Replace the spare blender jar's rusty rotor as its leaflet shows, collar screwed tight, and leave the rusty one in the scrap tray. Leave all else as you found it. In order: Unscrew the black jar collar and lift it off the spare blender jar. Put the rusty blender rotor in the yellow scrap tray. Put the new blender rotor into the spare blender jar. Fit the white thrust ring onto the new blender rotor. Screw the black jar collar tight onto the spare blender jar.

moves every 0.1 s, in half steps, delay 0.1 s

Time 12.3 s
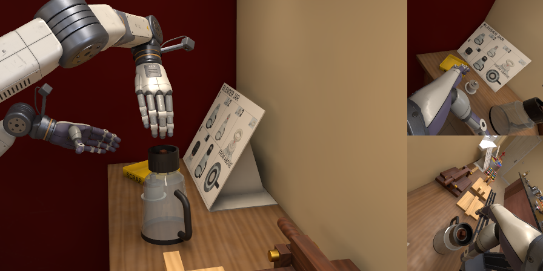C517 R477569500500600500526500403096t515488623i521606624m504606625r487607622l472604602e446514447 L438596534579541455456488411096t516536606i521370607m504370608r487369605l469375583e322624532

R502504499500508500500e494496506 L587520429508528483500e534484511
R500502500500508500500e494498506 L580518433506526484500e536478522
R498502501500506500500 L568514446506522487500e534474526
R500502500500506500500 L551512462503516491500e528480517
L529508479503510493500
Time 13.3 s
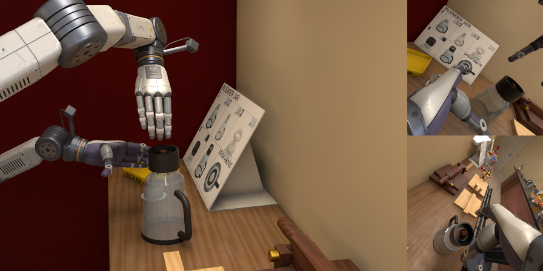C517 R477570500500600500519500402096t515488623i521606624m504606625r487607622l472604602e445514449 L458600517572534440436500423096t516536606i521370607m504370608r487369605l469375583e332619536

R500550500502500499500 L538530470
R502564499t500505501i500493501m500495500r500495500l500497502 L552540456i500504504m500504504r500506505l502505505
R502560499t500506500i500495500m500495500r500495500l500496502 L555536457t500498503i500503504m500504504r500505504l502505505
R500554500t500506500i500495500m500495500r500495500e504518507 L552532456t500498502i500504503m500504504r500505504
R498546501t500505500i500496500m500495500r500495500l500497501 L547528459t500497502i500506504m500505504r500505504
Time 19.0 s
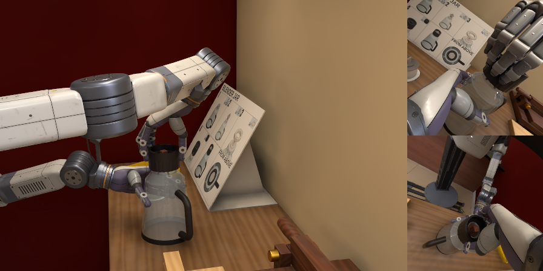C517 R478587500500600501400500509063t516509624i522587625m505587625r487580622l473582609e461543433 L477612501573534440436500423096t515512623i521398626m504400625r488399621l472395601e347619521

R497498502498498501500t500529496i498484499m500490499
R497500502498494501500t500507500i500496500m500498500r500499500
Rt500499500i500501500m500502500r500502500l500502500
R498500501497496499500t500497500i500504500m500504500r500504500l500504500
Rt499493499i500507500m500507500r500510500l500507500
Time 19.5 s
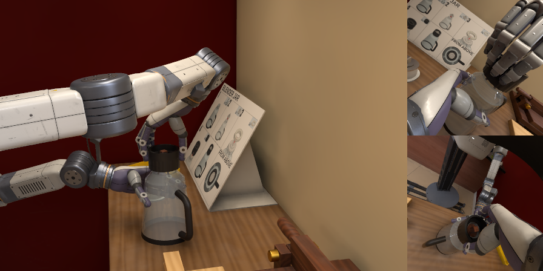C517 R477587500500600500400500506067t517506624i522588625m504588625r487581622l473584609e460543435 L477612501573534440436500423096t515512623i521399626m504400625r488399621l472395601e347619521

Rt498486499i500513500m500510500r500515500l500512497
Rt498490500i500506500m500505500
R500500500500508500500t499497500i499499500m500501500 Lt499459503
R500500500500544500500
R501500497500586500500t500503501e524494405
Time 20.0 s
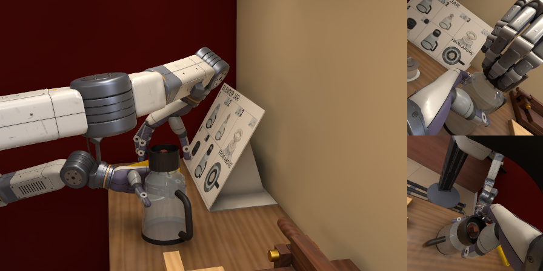C517 R477587500501600499401501510086t515495624i521597626m504596626r487596622l473597606e461543432 L477612501573534440436500423096t515512623i521399626m504400625r488399621l472395601e347619521

R502500496501610502500t500502500l500499500
R501498497501618502500
R499500498501618502500l500499501e503482381
R500500500503616501500
R500500500503606501500e488458419
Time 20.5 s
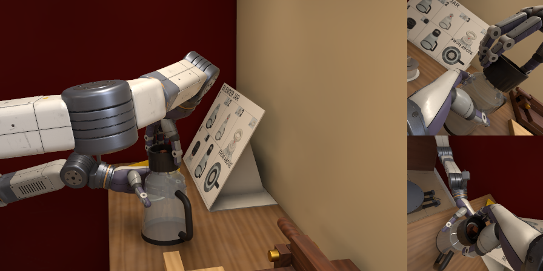C517 R477587500500600498450501587083t515498624i521596626m504596626r487596622l472596606e464539403 L477612501572534440436500423096t515512623i521399626m504400625r488399621l472395601e347619521

R500500500503596501500l500501500
R500498500502588499500
R498500501502584499500
R498500501500582500500
R498500501501582502500e494472513
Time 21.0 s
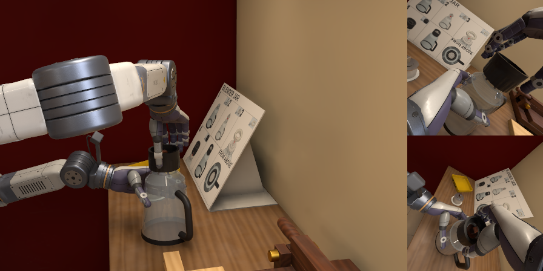C517 R477587500500600500520500598083t515498624i521596626m504596626r487596622l473595607e461530395 L477612501572534440436500423096t515512623i521399626m504400625r488399621l472395601e347619521

R500500500500588500500e504500524
R502500499500594500500
R503500501500602500500 Lt500460503m500514500
R501500502500610500500
R499500503500614500500
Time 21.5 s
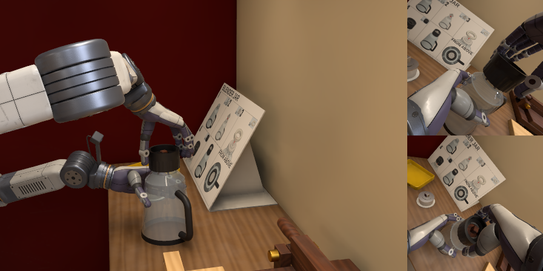C517 R477587500499600501589500546083t515498624i521596626m504596626r487596622l473595607e461525407 L477612501573534440436500423096t515512623i521399626m504400626r488399621l472395601e347619521

R501502502500616500500e488482609
R501502502498618501500e478478612
R500502500498618501500
R498500501498618501500e473502601
R499502498497616502500e469502595
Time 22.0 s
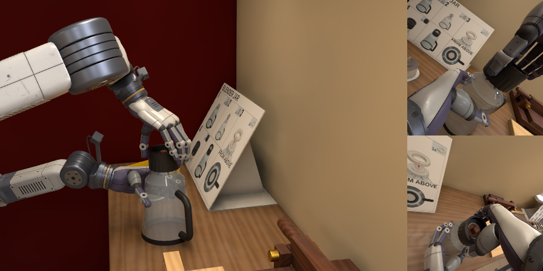C517 R477587500500600502586501450083t515498624i521596626m504596626r487596622l473595607e456523433 L477612501573534440436500423096t515512623i521399626m504400626r488399621l472395601e347619521

R500500500497618502500e466504590
R498500501498612501500e467504577
R498500501500576500500
R500500500500532500500
Re496498505
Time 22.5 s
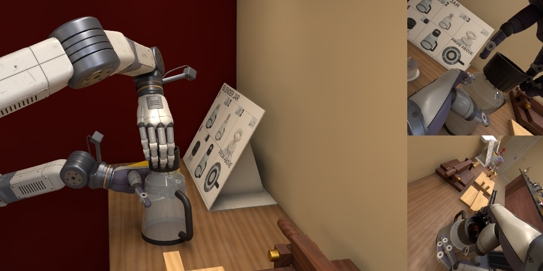C517 R477587500501600500520500402083t515498624i521596626m504596626r487596622l473595607e450524448 L477612501573534440436500423096t515513623i521399626m504400626r488399621l472395601e347619521

hold
Li499522503r500510502
hold
Rt500512500i500491499m500490499r500491500l500490502
R501500502500502500500t500513500i500490499m500489499r500489500l500490502
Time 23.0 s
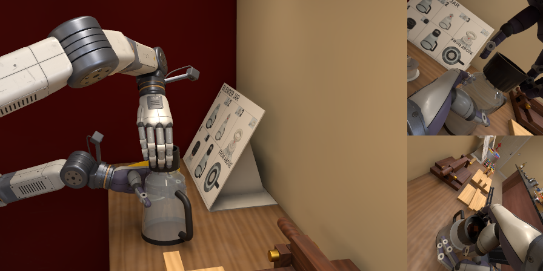C517 R477587500500600500519500402082t515498624i521595626m504596626r487596622l473595607e450523448 L477612501573534440436500423096t515512623i521400626m504400626r488399622l472395601e347619521

R501500502500504500500t500506500i500490500m500490500r500490499l500494501
R501500502i500499500m500500501r500494500l499500499
Rt501514500i500492500m500497500l499502498
Rt502531496i500484499m500492499r500499500
R501500502500480500500t504543490i499477498m500488498
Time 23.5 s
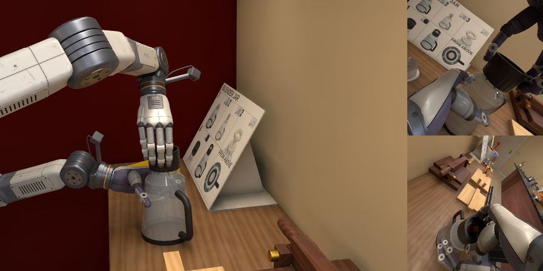C517 R477587500500600500517500401065t515508625i521588625m504588625r487583622l473583610e450523449 L477612501572534440436500423096t515512623i521401626m504400626r488399622l472395601e347619521

R500500500500438500500t503541490m500488498
R502500499500402500500t503541490i499474497m500485498r500498500l500498500e510460446
R502500499500386500500t503537492i500475498
R502500499500384500500t503532493i500479498m501487498
R502500499500386500500t502526496i500483499m501490499e521478408
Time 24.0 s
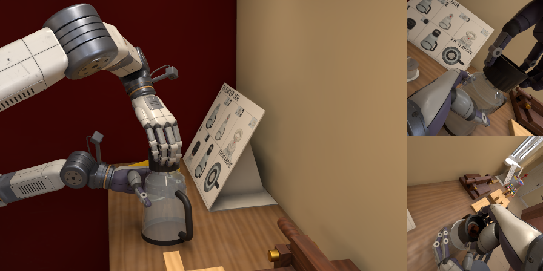C517 R477587500500600500568500427063t515510625i521588625m503588625r487582622l473583609e452517439 L477612501573534440436500423096t515512623i521400626m504400626r488399622l472395601e347619521

R503500501500386500500t502520498i500487500m501492499
R503500501500384500500t502516499i500489500m501494500e520498396
R503500501500384500500t502514499i500490500 Lt499461503i499520503m500515500r500509501
R500500500500384500500t502519498i499489500m501493499e518524393
R501500502500388500500t502530496i499484499m501491499
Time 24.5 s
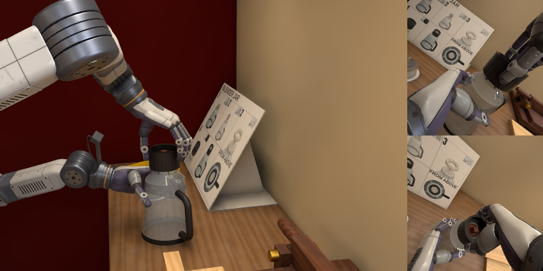C517 R477587500500600500598500518064t515508625i521587625m504587626r487581622l473582609e457515415 L477612501572534440436500423096t515512623i521400626m504400626r487399622l472395601e347619521

R501500502503400501500t503541491i499477498m501488498
R501500502503408501500e507534441
R501500502500414500500r500499500
R502500503500414500500t503537492i500478498
R502500503501416502500t502534493i500480498m501489498e517570486
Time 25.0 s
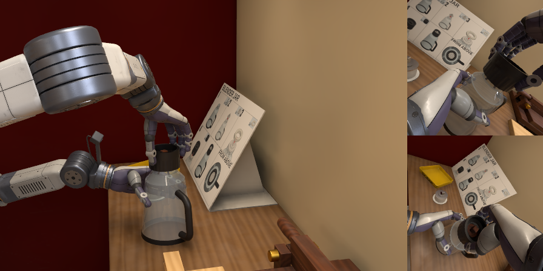C517 R477587499500600499542501591063t515509625i521587625m504587625r487581622l473582609e460526396 L477612501573534440436500423096t516512623i521400626m504400626r487399622l472395601e347619521

R501500502501416502500t502529495i499483499m501490498
R501500502501414502500t501525496i499485499m500492498
R499500503500410500500t501521498i499487500m500493499
R498500504500402500500t500520498i499488500 Lt498462503
R498500504499392503500m501494499e508526588
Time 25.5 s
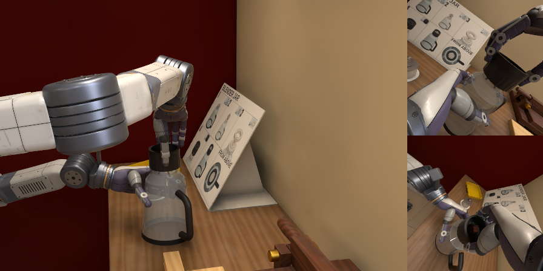C517 R478586499501600500468501595064t516508624i521588625m504587625r487580622l473582609e464540402 L477612501573534440436501423096t516512623i521400626m504400626r487399622l472395601e347619521

R498500504499386503500t499522497i500486499m501493499
R498500504498384501500t499529496i500483499m501491499
R497500502498382501500t500533495i499481499m500490499e483502635
R497500502498394501500t500532495
R497498502498434501500
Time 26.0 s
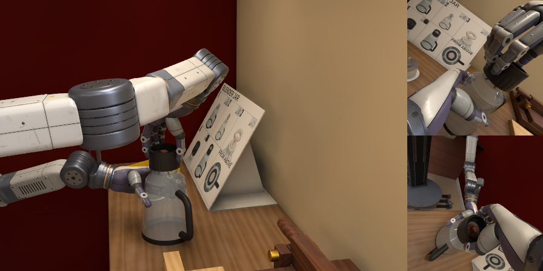C517 R478586500501600501404500527063t516509624i521588625m504587625r487580622l473582609e462542430 L477612501573534440436501423096t515512623i521400626m504400626r487399622l472395601e347619521

Rm501489498
hold
Rt499530495
Rt499527496i500483499m501490499
R497500502498498501500t500513499i500492500m500496500
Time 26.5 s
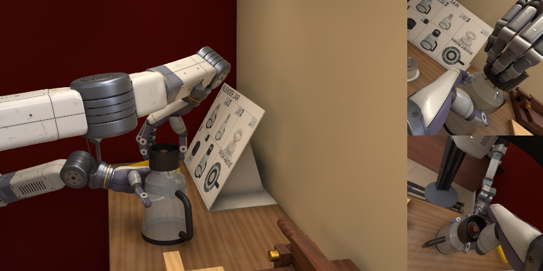C517 R478586500500600501400500509063t516509625i521588625m504587625r487580622l473582609e461542434 L477612501573534440436500423096t515512623i521400626m504400626r487399622l472395601e347619521

R497500502498494501500t501500500i500501500m500501500
Rt500498500i499503500m500503500r500503500l500503500
R498500501500496500500t500497500i499505500m500505500r500505500l501503500
Rt499489500i500510500m500509500r500516500l500511498
Rt498489500i500505500m500506500 Lt498463503r501510502
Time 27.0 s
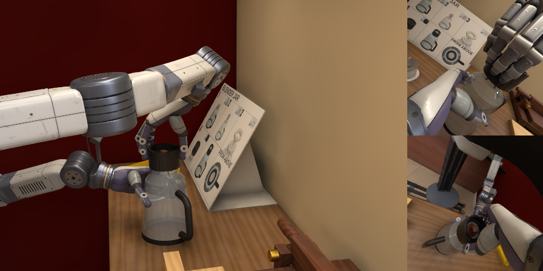C517 R477586500500600500400500505073t517504625i520592626m504591625r487585622l473586609e460542435 L477612501573534440436501423096t515512623i521400626m504400626r487399622l472395601e347619521

R500500500498532501500t499494500
R500500500500576500500t499500500l500503499e523498418
R502500496500606500500t500502500l500502499
R502498496500616500500l500502499 Li500520503r500508501
R500500500501618502500t500501500e506488379
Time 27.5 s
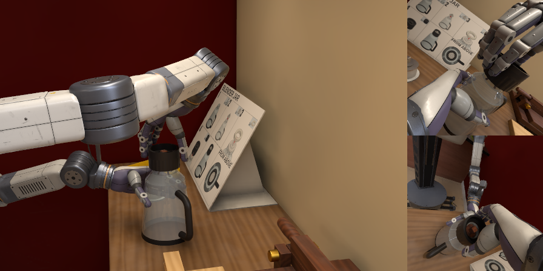C517 R478586500501600499416501555084t515497625i521596626m504596625r487597622l473595607e464542415 L477612501573534440436500423096t515512623i521400626m504400626r488399622l472395601e347619521

R498500501503618501500l500500501
R499498498503608501500e490460411
R499498498503598501500l500501500
R500500500502588499500l500501499e485448462
R498500501502586499500
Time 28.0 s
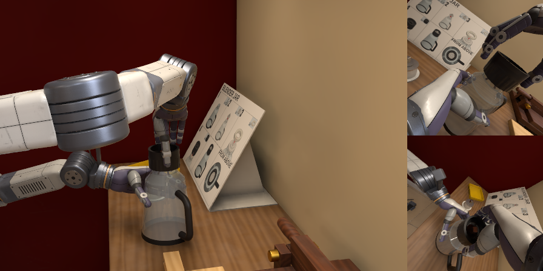C517 R478586500500600499487501599084t515498625i521596626m504596625r487597622l473595607e463535398 L477612501573534440436500423096t515512623i521400626m504400626r488399622l472395601e347619521

R498498501500584500500l500501500
R498500501501584502500e494472509
R501502502500586500500e505506518
R503500501500592500500
R503500501500602500500
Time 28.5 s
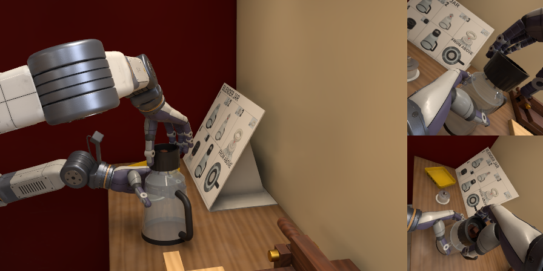C517 R477586500500600500557501582084t515498625i521596626m504596625r487597622l472597606e461527397 L477612501573534440436500423096t515512623i521400626m504400626r488399622l472395601e347619521

R501498502500608500500
R501500502500614500500
R501500502499618498500
R500502500497618499500e481482613
R498502501498618501500e474484610 Lt499463504i499520503m500516501r500509501
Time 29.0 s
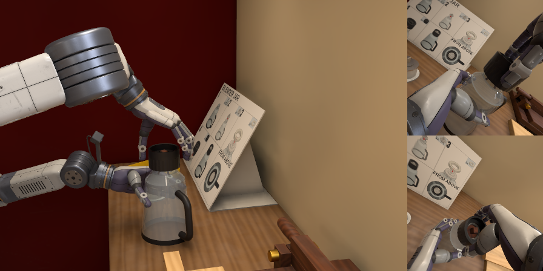C517 R478586500500600501600500493084t515498625i521596626m504596625r487597622l472597606e459523422 L477612501573534440436500423096t515512623i521400626m504400626r488399622l472395601e347619521

R500500500498618501500
R499502498498616501500e469498595
R499502498498616501500e466498590
R498498501498616501500e463500582
R498500501500584500500
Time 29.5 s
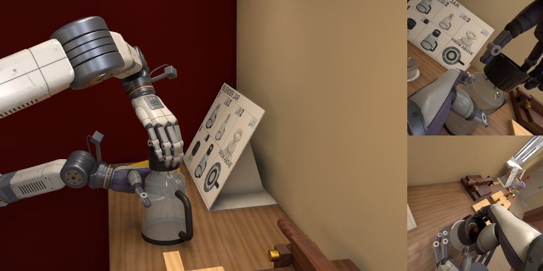C517 R477586500500600500546500411084t515498625i521596626m504596625r487597622l472597606e452522445 L477612501573534440436500423096t515513623i521400626m504400626r488399622l472395601e347619521

R500500500500540500500
hold
hold
R501500502500500500500
hold
